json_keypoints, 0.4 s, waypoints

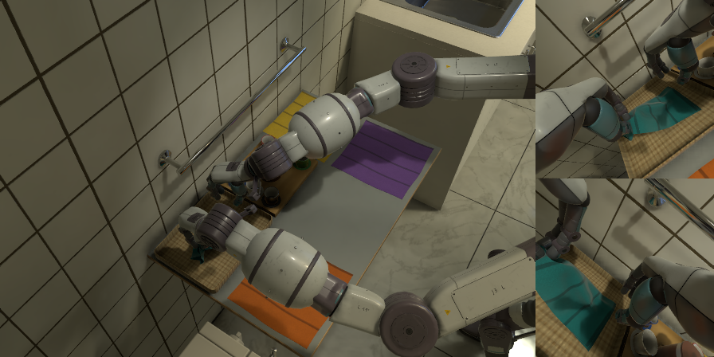R 960 202 85, 10 -2 -99, 99 -6 10, 36, tips 21 30 153, 30 86 155, 6 86 154. L 954 380 113, 3 -1 -100, -93 38 -3, 0, tips 22 -50 151, 29 -70 154, 6 -69 154. Base. Camera 507 987 1278, 24 -58 -78, -94 -35 -2
{"right": {"points": [948.0, 204.5, 204.9, 932.1, 203.3, 82.6, 987.9, 199.8, 88.3], "thumb": [20.9, 29.7, 153.3], "index": [29.6, 86.0, 154.7], "middle": [5.7, 86.5, 154.5]}, "left": {"points": [950.4, 381.0, 232.9, 944.7, 383.5, 112.6, 963.2, 375.9, 113.2], "thumb": [21.9, -50.4, 151.5], "index": [29.3, -70.4, 153.7], "middle": [5.9, -68.7, 153.6]}, "base": [0.0, 0.0, 0.000]}

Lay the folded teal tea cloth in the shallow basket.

{"right": {"points": [947.9, 204.7, 204.8, 931.9, 203.6, 82.6, 987.8, 200.0, 88.3], "thumb": [21.1, 29.5, 153.3], "index": [29.5, 86.1, 154.7], "middle": [5.8, 86.7, 154.5]}, "left": {"points": [928.7, 388.7, 228.0, 920.9, 390.9, 107.9, 939.4, 383.4, 108.2], "thumb": [23.0, -58.9, 148.5], "index": [29.5, -64.0, 151.4], "middle": [6.5, -66.1, 152.4]}}
